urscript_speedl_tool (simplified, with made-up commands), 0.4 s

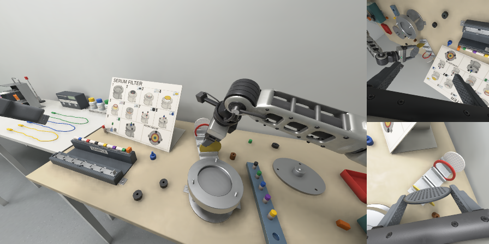R 98 268 363, -13 84 53, 45 -43 78, 89. L -262 106 190, 68 60 41, -71 41 58, 110. Base. Head 19 32. Camera 406, 0 52 85, 100 0 0

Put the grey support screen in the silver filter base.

right: speedl(in_tool([-0.002, -0.073, -0.085, 0.10, 0.16, -1.82]), a=5)
right: rq_move(55)
left: speedl(in_tool([0.000, 0.000, 0.000, 0.00, 0.00, 0.00]), a=5)
left: rq_move(0)
set_base([0.000, 0.000, 0.000])
set_head([0.00, 0.00])
